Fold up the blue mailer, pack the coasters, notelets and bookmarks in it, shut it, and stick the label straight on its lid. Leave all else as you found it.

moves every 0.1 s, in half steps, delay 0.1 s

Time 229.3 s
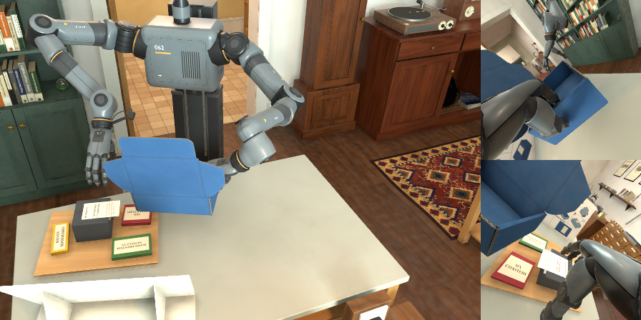C536 R398717532500600498496498400096t517484620i530610621m506611622r482610619e333629608 L484712508481598503597520487003t517466623i524446625m506446625r486457556e543677584

R498500501 L497498499 B500500541
B500500534
B500500527
L498500501 B500500519
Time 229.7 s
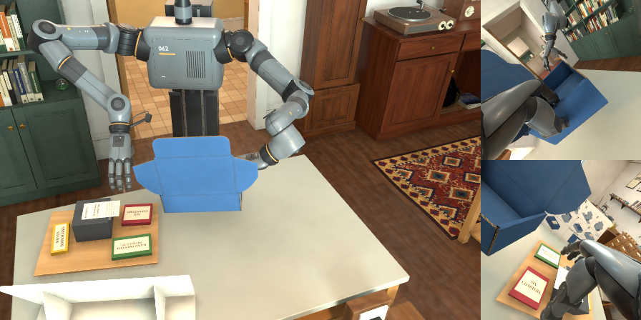C536 R413717527500600498508498400096t517484620i530610621m506611622r482610619e340629596 L502712514481598501598519498003t517466623i524446625m506446625r486457556e551677595

R496498502 B500500512
L496498500
hold
hold
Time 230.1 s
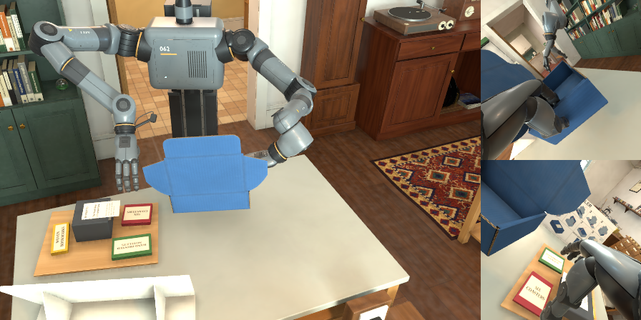C536 R415716526500600498509498400096t517484620i530610621m506611622r482610619e341629594 L504712514481598500598519500003t517466623i524446625m506446625r486457556e552677597

hold
R500500500
hold
hold
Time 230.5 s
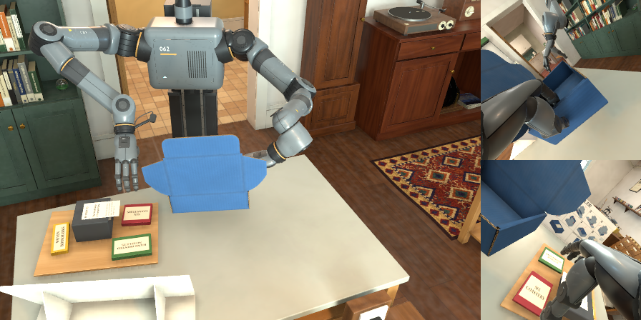C536 R415717526500600498509498400096t517484620i530610621m506611622r482610619e341629594 L503712514481598501598519500003t517466623i524446625m506446625r486457556e552677597

R500504500 L500504500
R500516500e500516500 L500514500e500516500
R500526500e500526500 L500526500e500528500
R500524500e499526503 L500524500e500526500
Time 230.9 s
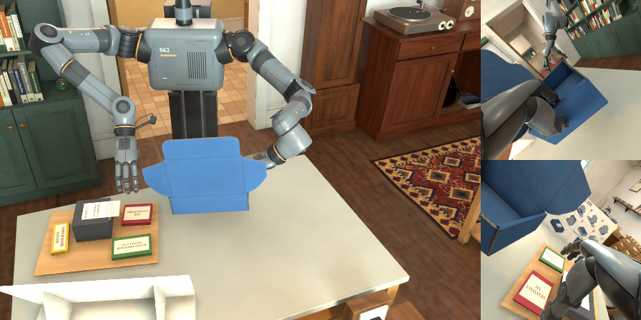C536 R414720526500600498509498400096t517484620i530610621m506611622r482610619e341632594 L503715514481598501598519500003t517466623i524446625m506446625r486457556e552680597

R500510500 L500510500e500514500
hold
L499498503
hold
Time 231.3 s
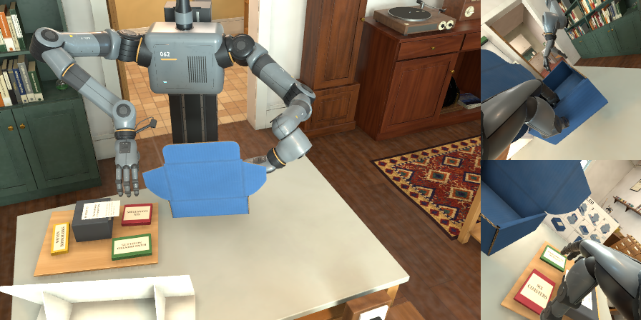C536 R414721526500600498509498400096t517484620i530610621m506611622r482610619e341634595 L503717514481598500598519500003t517466623i524446625m506446625r486457556e552682597

hold
R504516500 L501530502
R507530501 L500560504500498500500
R507536501 L501572506501496502500
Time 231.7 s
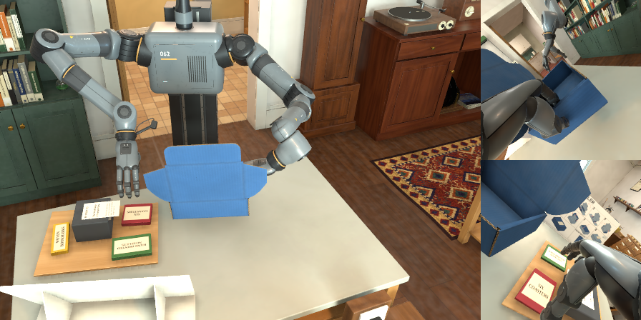C536 R415725527500600498509498400096t517484620i530610621m506611622r482610619e342636593 L503723515481598501598519500003t517466623i524446625m506446625r486457556e552685598

R507534501 L503570505
R509534500 L503568505498496501500
R506532499 L500560504
R503520501 L499546503
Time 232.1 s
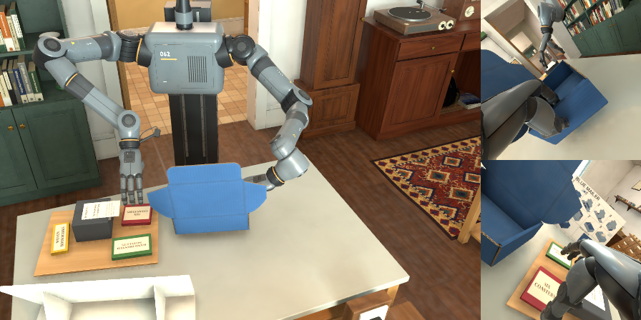C536 R417732526500600498509498400096t517484620i530610621m506611622r482610619e343641590 L504738516480598500598520503003t517466623i524446625m506446625r486457556e550690600

L498532501499500498500t504468486i498527485
R501500502 L498526501500500496500
L498524501499500494500
L498522501499500494500
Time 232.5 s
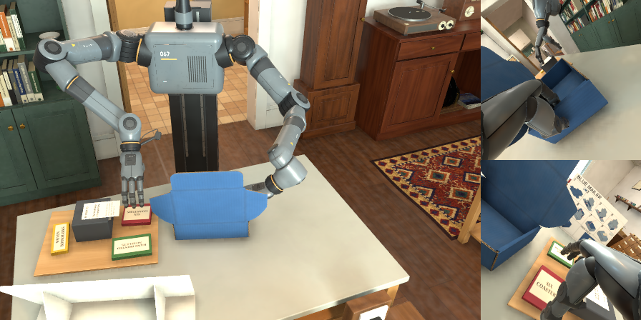C536 R417733527500600498509498400096t517484620i530610621m506611622r482610619e343642590 L503745516483599500599517503003t517467623i524448624m506447624r486457556e548692600

L498518501499500489500
L496512500501500479500t505466485i498525486m500513493e504488494
L491508500500500473500
L496508500502500481500
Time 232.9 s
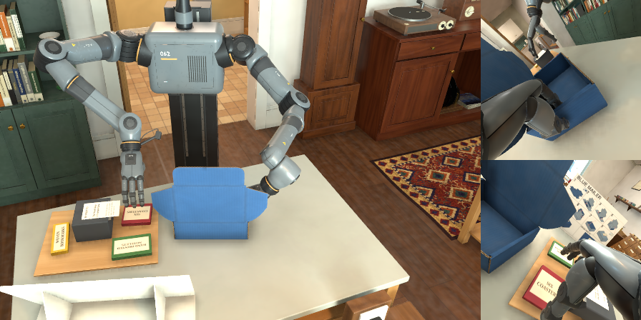C536 R417733527501600498509498400096t517484620i530610621m506611622r482610619e343642590 L503747516497600499600503503003t516468624i524449624m506448623r486457556e549690598

hold
L500508500t506464483i498523486m500511494
hold
hold
hold
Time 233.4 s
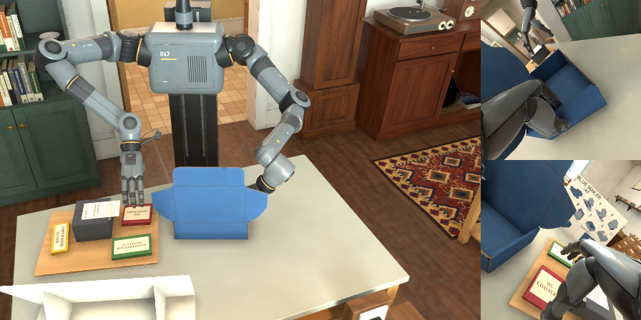C536 R417733527501600498509498400096t517484620i530610621m506611622r482610619e343642590 L503747516500600499600500503003t516468624i524449624m506448623r486457556e549690598

R500502496
Re505494497 Li498523487m500510495
hold
hold
hold
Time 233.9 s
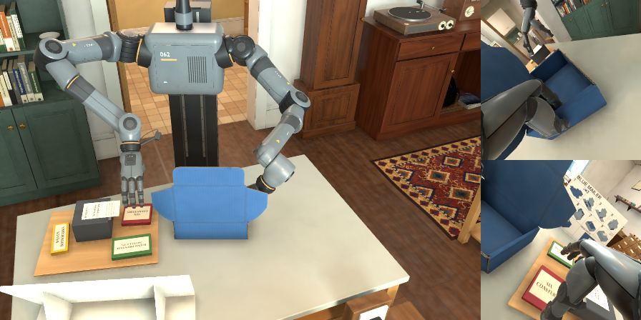C536 R417733526500600498509498400096t517484620i530610621m506611622r482610619e344641589 L503747516500600499600500503003t516468624i524449624m506448623r486457556e549690598

R496528495 Lt504472490i499518491m500507497
R495556494 Lt501490497i499506497m500503499
R495568494 Lt500501500i500499500m500499500
R497566495 Lt500501500i500499500
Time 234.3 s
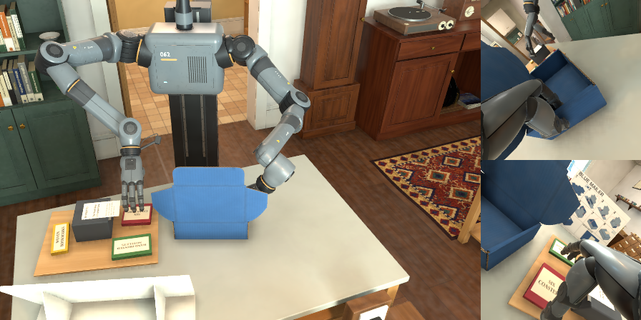C536 R416741526500600498509498400096t517484620i530610621m506611622r482610619e345647587 L503747516500600499600500503004t516469624i524449624m506448623r486457556e549690598

R501556497e514534487 L500498500t500501500i500498500m500498500
R502544499 L500486500t500501500i500498500m500498500
R500534500 L500478500t500504499i501492500m500492500r500501502
R498528501 L499476503t501509499i501485500m500486500r500501505
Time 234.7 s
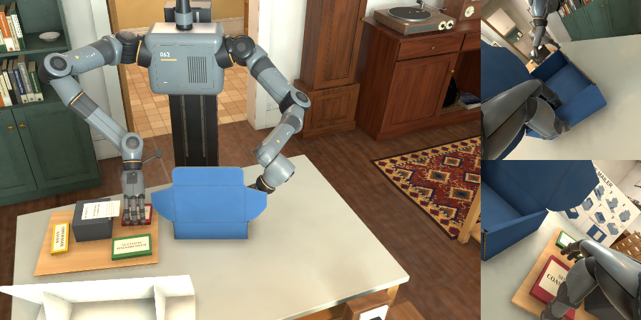C536 R416753525500600498509498400096t517484620i530610621m506611622r482610619e347654585 L503745516500600500600500503011t516472624i524445624m506444623r486458557e549689598

L501468502500500504500t501508500i501485501m500486501r500503506
R500504500 L502460499500500509500t501503500r500502506
L502454499499500512500t500499500m500496501r500501505
L503450501500502513500r500500504
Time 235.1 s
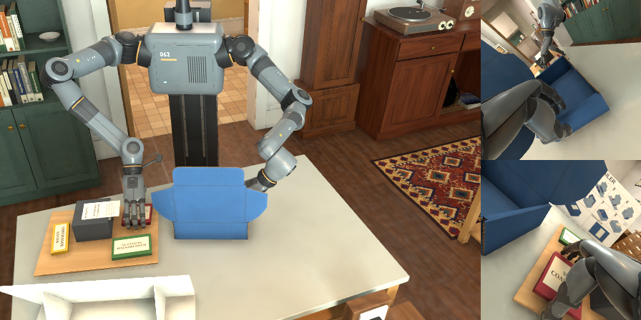C536 R416755525501600498509498400096t517483620i530610621m506611622r482610619e347655585 L503738516495600500600505503031t517479624i526431625m506431624r487460563e551688599

L503446501502502513500i500499500m500499500
L502448499501500511500
L500470500499500507500
hold
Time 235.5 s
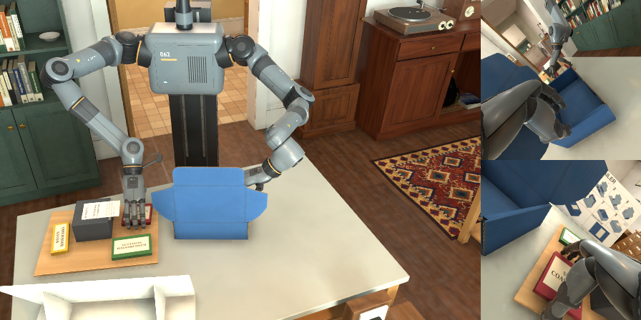C536 R416755525501600498509498400096t517483620i530610621m506611622r482610619e347655585 L503727516487599499599513502031t517477623i526429625m506430624r487460566e553686599

hold
hold
hold
R500506500
R500512500
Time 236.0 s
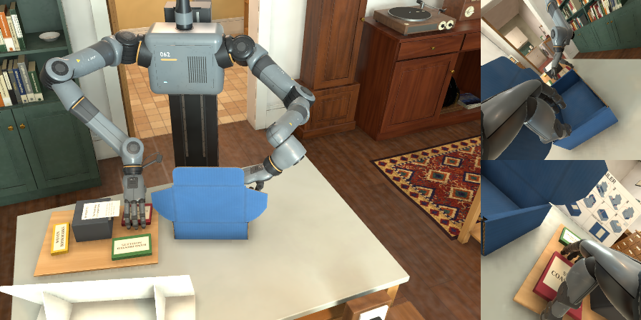C536 R416755525501600498509498400096t517483620i530610621m506611622r482610619e347656585 L503727516486599499599514502031t517477623i526429625m506429624r487460566e553686599

hold
hold
hold
R499506503t500505502i500496502m500496502r501495502 L497496508508490507500
R499500503 L495492518513478514500
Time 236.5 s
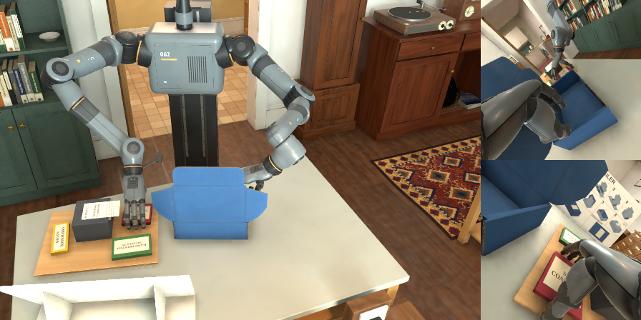C536 R416755525500600498509498400096t517483620i529610621m506611622r482610619e347656585 L503726516485599500599515503031t517477623i526429625m506429624r487460566e553686600

Rm500495502r501495501 L497496521513472518500
Rt500504502i500497502m500495502r500495500 L497498526513472518500e524508542
R500502500t500504502m500495501r500495500 L496500529515472517500e523506544
Rt500504502i500498501m500495501r500495500 L496500529515472517500e522508547
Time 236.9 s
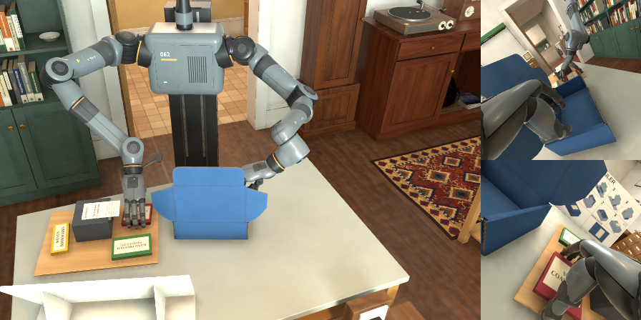C536 R416755525500600498509498400096t517485621i529606623m506608624r482603621e347655585 L501725522472596506593525525031t517477623i526429625m506429624r487460566e558688609

Rt500505502i500498501m500495500r500495500 L497502530515474517500e521510550
Rt500505502i500498501m500494501r500495500 L500500529513474518500e521508550
Rt500507502i499494501r500495500 L503498525513472518500
Rt500501500m500494500r500500501 L506498522515472517500
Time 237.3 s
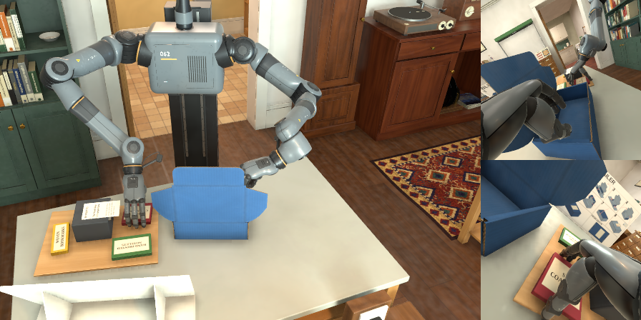C536 R416755525501600498509498400096t517487622i529603625m506604624r483598621e347655585 L501725528458590509582533547031t517477623i526429625m506429624r487460566e563690620

L509496518516472519500
Ri500502500m500495500 L511494515515472517500
Rm500494501r500501500 L516492510513474518500
Rt500484492m500493501 L520490506513472518500
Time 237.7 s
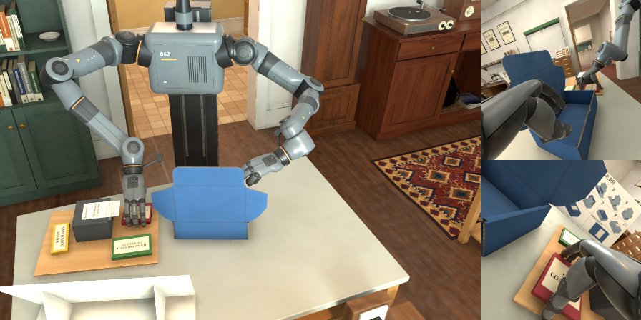C536 R416755525501600498509498400096t517486621i529602625m506600624r483599622e347655585 L503723532443582508562537569031t517477623i526429625m506429624r487460566e566690630

Rr500502499 L522488500515472517500
L523488493515474517500
R499498503m500495500 L527486487515472517500
R499490503m500495500 L532482483515472517500e508486516
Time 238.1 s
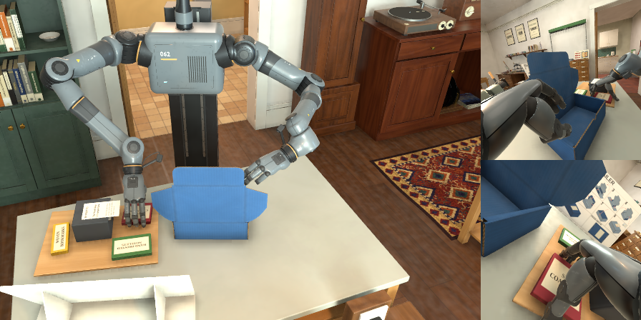C536 R416754525501600497509497400096t516471614i529602625m506598624r483601621e347655585 L507720531433574504543535583031t517477623i526429625m506429624r487460566e568689636

R501484502m500495500 L534480479513472518500e508484512
R500480500m500495500 L536480474513472518500
R500474500m500495500 L536480469515472517500
R500466500m500495500 L536480465515472517500
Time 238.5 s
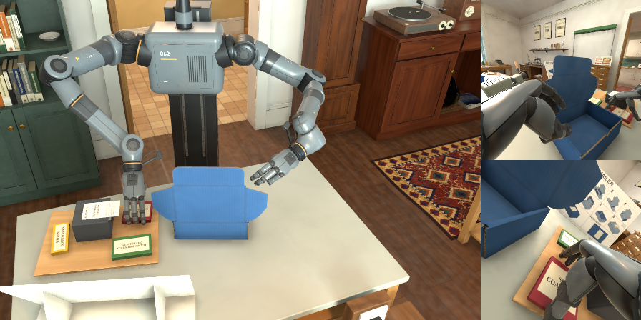C536 R416751525501600498509498400096t516470613i529602625m506591624r483601621e346652586 L515716526423564496520529594031t517477623i526429625m506429624r487460566e569686637

R501458502m500495500e495470507 L536480463512472516500
R502448504500498500500m500495500e494462510 L536478463512472516500
R503436512501488502500m500495500e486452518 L535480461515472517500
R508424521501476502500m500495500e480444527 L533480462515472517500
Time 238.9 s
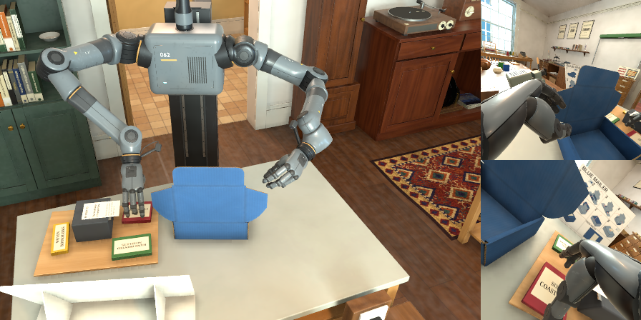C536 R417738527500600498513498401096t516470613i529602625m506584624r483601621e344644589 L524710516417553484493517598031t517477623i526429625m506429624r487460566e571681635

R515420531500468500500m500495500e479444535 L525484464513472518500
R523420538500464500500m500495500e481448535 L519488466512472516500
R532420540500464500500m500495500e489448532 L512490470514472515500
R541426540500464500500m500495500e499450525 L506494475513474514500
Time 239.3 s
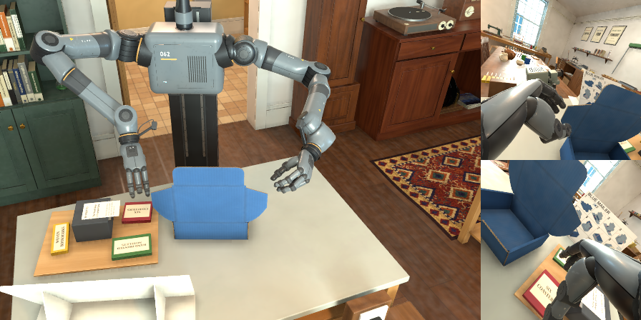C536 R421723533501600498535498406096t516470613i529602625m506579625r483601621e340632596 L528707508415545474473506596031t517477623i526429625m506429624r487460566e573673632

R549436537501464502500m500495500 L502498486506484508500
R556444529501464502500m500495500
R567458519500464500500m500495500
R573472509502464499500m500495500
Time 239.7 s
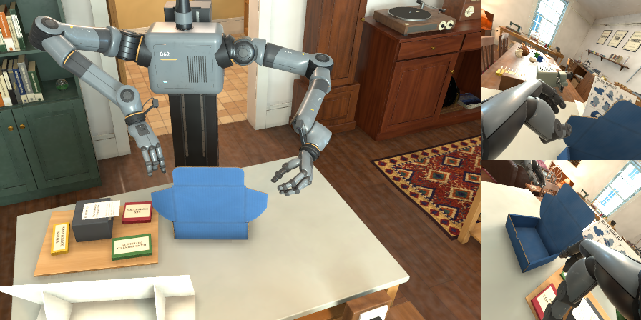C536 R432709540501600498559498420096t516470613i529602625m506572624r483601621e344623597 L528707505415542467464500593031t517477623i526429625m506429624r487460566e574668631

R577488499502466499500m500495500e557472462 L502502499
R581500488500466500500m500495500
R582516476500464500500m500495500
R583528469499464498500m500495500
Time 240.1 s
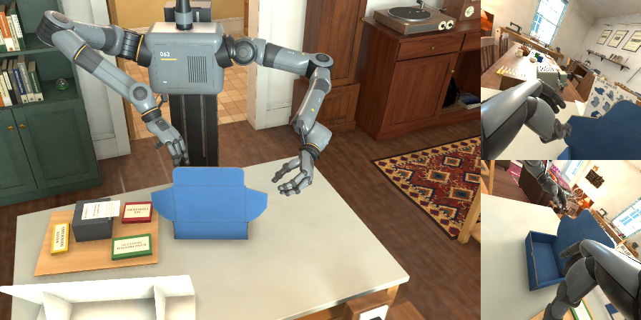C536 R449708539501600499579499439096t516470613i529602625m506566625r483601621e359618587 L528707505415542467464500593031t517477623i526429625m506429624r487460566e574668631

R576538464500468500500m500495500
R569542458498470501500m500495500e595510457
R564548454497470499500m500495500e563560452
R559558452497468499500m500495500
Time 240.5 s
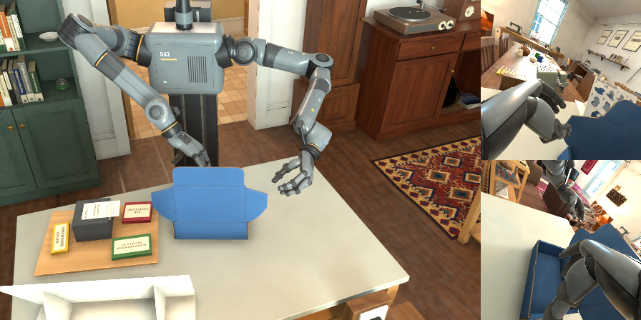C536 R466716531501600499592499461094t516470613i529602625m506560625r483601621e378624576 L529707505415542467464500593031t517477623i526429625m506429624r487460566e574668631

R547564455500468500500m500495500
R537568462500472500500m500495500
R523550478499482498500m500495500
Rt500505503i500497501m500499499r500498500
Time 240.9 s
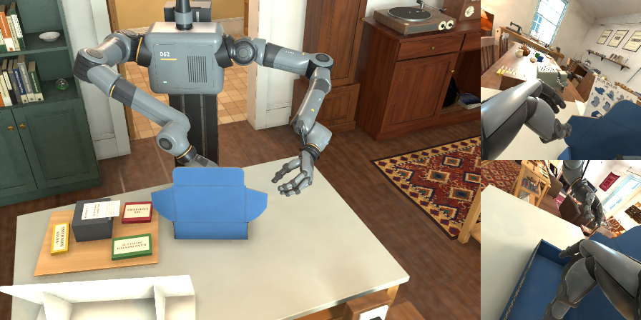C536 R477731522502600501599498483091t516470613i529602625m506553625r483601621e384648570 L528707505416542467464500593031t517477623i526429625m506429624r487460566e574668631

R500500500t500500501i500501500m500499500
R498498501498500501500t500505503i500496500m500499500r501494500
Ri500497499r501494500
Ri500498499r501494500
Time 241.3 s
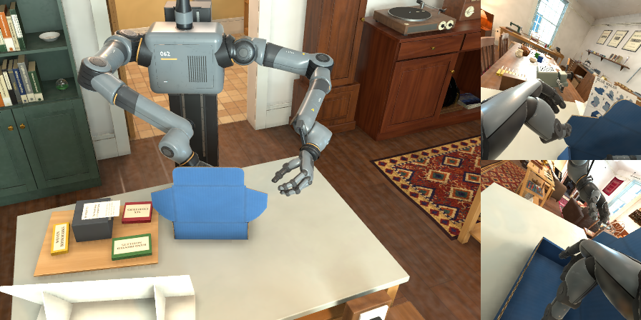C536 R477731522502600500599498484084t517475616i528598626m506552625r483597621e384648570 L528707505416542467464500593031t517477623i526429625m506429624r487460566e574668631

Rt500503500r501494500 L500500500
Rt500503501i500498499r501494500
R499498503t500504501i500495500r501494500
Rt500504502i499495500r501494500
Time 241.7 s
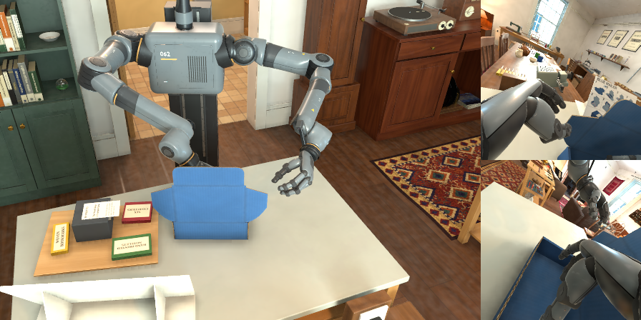C536 R477731522502600500599498484079t517478617i528595625m506551625r484589621e384648570 L528707505415542467464500593031t517477623i526429625m506429624r487460566e574668631

Rt500506503i499495500r501494500
R500500500t500505503i500495500r500495500
Rt500505503i499495500r500495500
Rt500505502i499495500r500495500
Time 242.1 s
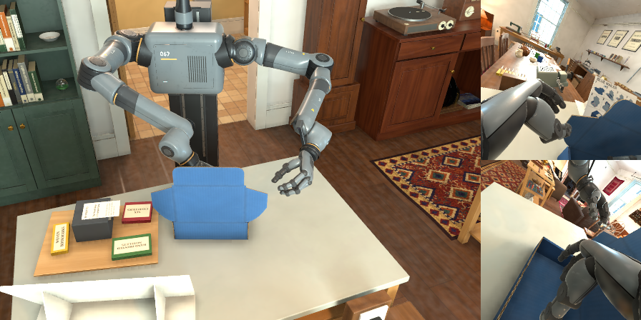C536 R477731522502600500599498484070t517484620i527589625m506551625r484582621e384648570 L528707505415542467464500593031t517477623i526429625m506429624r487460566e574668631

Rt500505502i500495500r500495500
Rt500505502i500495500r500495500
Rt500504501i500495500r500495500
Ri500495500r500495500
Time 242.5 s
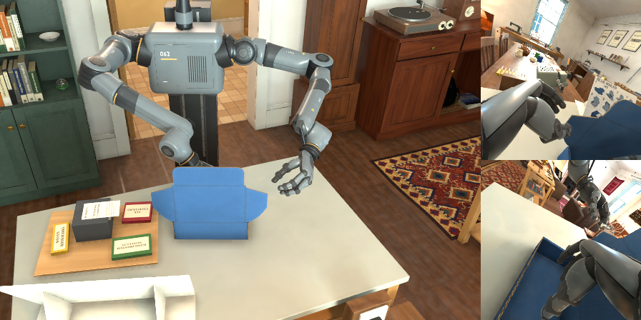C536 R477731522502600500599498484061t517490623i527583625m506551625r485576621e384648570 L528707505415542467464500593031t517477623i526429625m506429624r487460566e574668631

Rt500504501i500495500r500495500
Rt500507500i500495500r500496500
Ri500495500r500496500
Rt500505500i500495500r500496500
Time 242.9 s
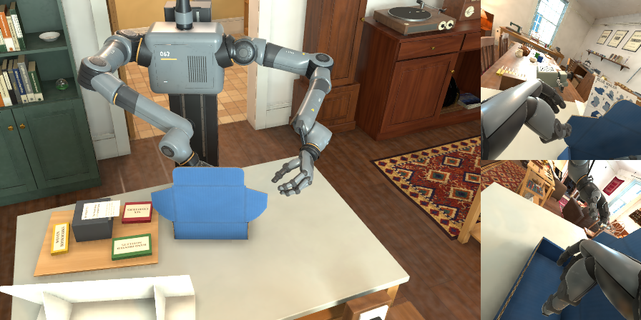C536 R477731522502600500599498484051t517496624i526577625m506551625r485571621e384648570 L528707505415542467464500593031t517477623i526429625m506429624r487460566e574668631

Rt500505500i500495500r500496500
Rt500506500i500495500r500496500
Rt500506500i500495500r500496500
Rt499507500i500495500r500496500
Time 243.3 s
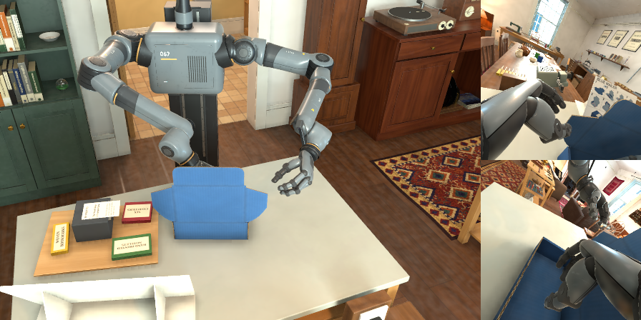C536 R477731522502600500599498484042t517503624i526571625m506551625r486566621e384648570 L528707505415542467464500593031t517477623i526429625m506429624r487460566e574668631

Rt499508500i500495500r500496500
Rt500509500i500495500r500496500
Rt500510500i500495500r500496500
Rt500510500i500495500r500496500
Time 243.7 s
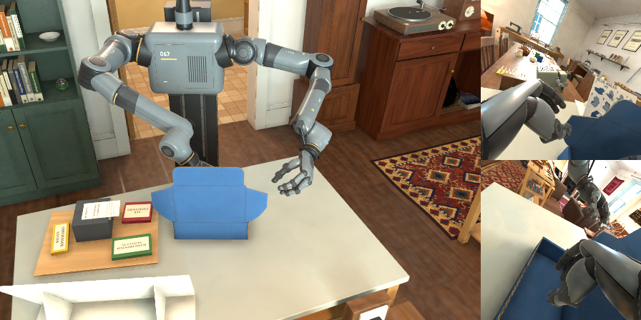C536 R477731522502600500599498484029t517512624i525565625m506551625r486561621e384648570 L528707505415542467464500593031t517477623i526429625m506429624r487460566e574668631

Rt500509500i500495500r500496500
Rt500508500i500495500r500496500
Rt500508500i500495500r500496500
Rt500507500i499495500r500495500
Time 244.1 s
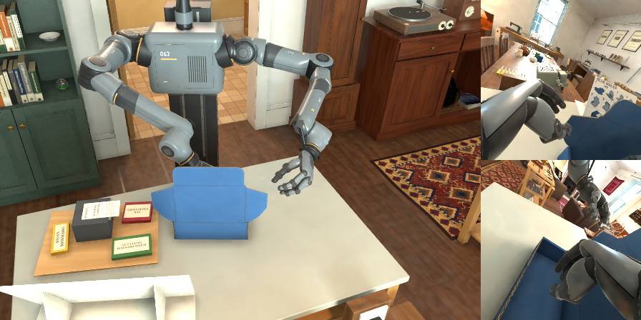C536 R477731522502600500599498484014t517524624i524558625m506551625r487555621e384648570 L528707505415542467464500593031t517477623i526429625m506429624r487460566e574668631

Rt500507500i499494500
Rt500507500i499495500
Rt500506500
R498498501500504500500t500502500i501509500m500510500r499508500
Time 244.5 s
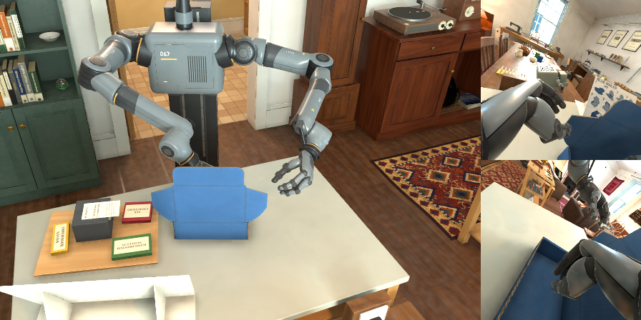C536 R477731522502600500599498484004t517531624i524553625m506551625r487552621e384648570 L528707505415542467464500593031t517477623i526429625m506429624r487460566e574668631

R490492503500518500500t500494500i501515500m500513500r499511500e502458504
R479488503500530500500t500488500i502517501m500516500r499515500e504426509
R465490506497534499500t500483500i502519500m500515500r499516500
R455496508500532500500t500482500i502519499m500519500r498518501e512414521
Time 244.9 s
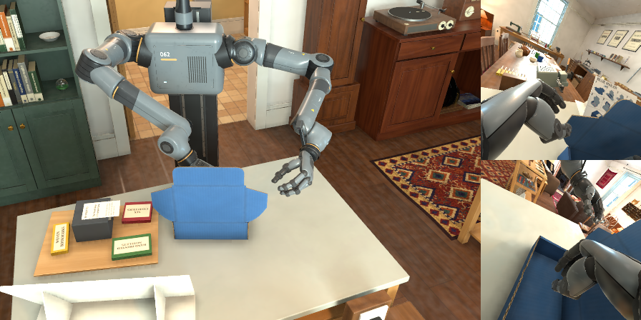C536 R474730522502600499595498468025t517525624i525568626m506566624r486565621e386633572 L528707505415542467464500593031t517477623i526429625m506429624r487460566e574668631

R451500508504526498500t500482500i502519499m500521500r498521500e468472513
R454502506502520499500t500482500i502518500m500520501r498517501
R455504504502520499500t500481500i502516500m500520500r498518500
R446504504502524499500t500482498i502516499m500519500r498520500
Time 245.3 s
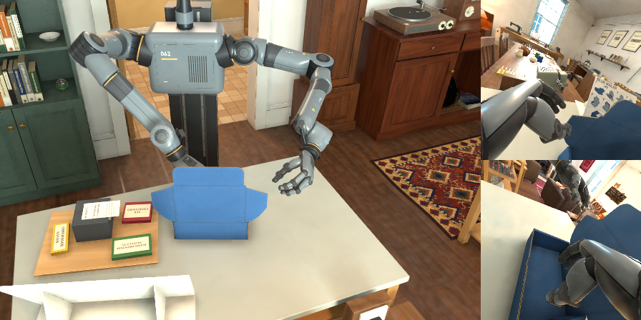C536 R462730524502600499586498449078t517499624i528594625m506593625r484591622e375633574 L528707505415542467464500593031t517477623i526429625m506429624r487460566e574668631

R431506509500530500500t500484495i502516496m500518497r498520497
R420506509498532501500t500490496
R416508509500534500500
R418510508500534500500e431524537
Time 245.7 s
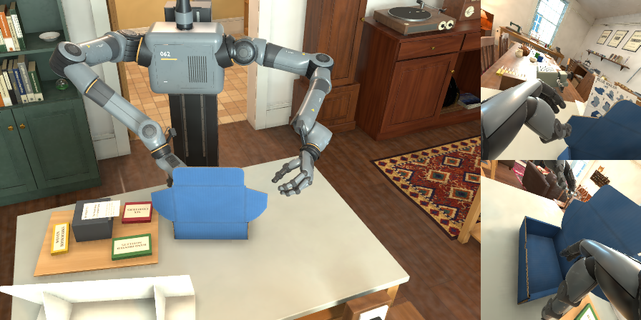C536 R448731525501600498573498432096t517485620i529606623m506610623r482610619e356642580 L528707505415542467464500593031t517477623i526429625m506429624r487460566e574668631

R420510509500534500500e443516538
R426508509500534500500e449514538
R434510510502534499500e456514534
R442508508500534500500e466508527
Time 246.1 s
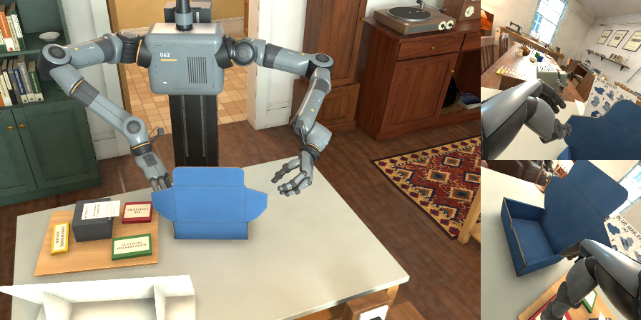C536 R431732527501600498553498415096t517484620i529606623m506611622r482610619e344646589 L528707505415542467464500593031t517477623i526429625m506429624r487460566e574668631

R445512506500532500500e474510524
R456512505500532500500
R467512505501534502500
R478514504500534500500
